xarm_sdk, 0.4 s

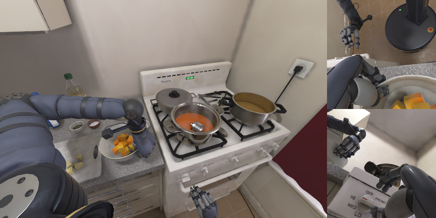R 382 48 821, 50 86 1, 1 -2 100, 35, tips 15 22 125, 23 72 125, 6 72 125, -10 40 66, -21 39 60. L 333 305 995, 10 45 -89, 18 87 46, 0, tips 16 -42 124, 21 -54 126, 5 -54 125, -12 -46 120, -28 -51 109. Base. Head 32 38. Camera 124 46 1473, 67 42 -62, 53 -85 0
right.set_servo_cartesian([382.4, 47.7, 821.3, 89.4, -1.2, 149.8])
right.set_gripper_position(309)
right.move_thumb(15.4, 22.0, 124.5)
right.move_index(23.4, 71.9, 125.4)
right.move_middle(6.3, 72.0, 125.4)
right.move_ring(-9.8, 40.4, 66.0)
right.move_little(-21.4, 38.7, 59.8)
left.set_servo_cartesian([333.1, 305.3, 994.8, 152.6, 0.5, 168.1])
left.set_gripper_position(0)
left.move_thumb(16.0, -41.8, 123.6)
left.move_index(21.3, -54.0, 125.9)
left.move_middle(5.0, -54.4, 125.2)
left.move_ring(-12.2, -46.1, 120.3)
left.move_little(-27.9, -50.5, 109.4)
base.move(0.0, 0.0, 0.0)
head.move(32.0, 37.9)

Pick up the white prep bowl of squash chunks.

right.set_servo_cartesian([382.2, 47.5, 821.3, 89.4, -1.2, 149.8])
right.set_gripper_position(308)
right.move_thumb(15.5, 21.5, 124.5)
right.move_index(23.4, 72.3, 125.3)
right.move_middle(6.2, 72.3, 125.3)
right.move_ring(-9.8, 40.7, 65.7)
right.move_little(-21.3, 38.7, 59.9)
left.set_servo_cartesian([333.9, 302.9, 1079.2, 152.1, 0.2, 168.2])
left.move_thumb(20.9, -78.6, 102.0)
left.move_index(18.9, -29.8, 113.6)
left.move_middle(5.0, -42.9, 119.3)
left.move_ring(-12.2, -45.1, 120.3)
left.move_little(-27.8, -50.5, 109.4)
base.move(-0.3, 0.0, 0.0)
